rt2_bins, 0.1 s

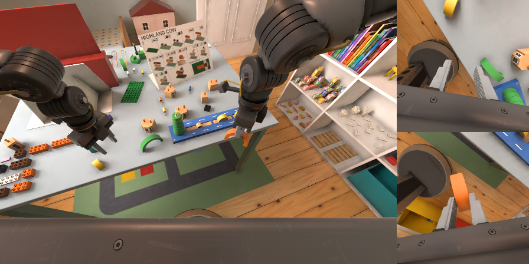R 399 -133 233, 0 0 -100, 92 -40 0, 24. L 389 322 160, 0 -1 -100, 92 -39 0, 43. Base. Head 0 55. Camera 122 0 623, 57 0 -82, 0 -100 0

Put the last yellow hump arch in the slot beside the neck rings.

0 128 128 128 128 128 128 255 127 148 119 128 128 116 156 128 128 128 128 128
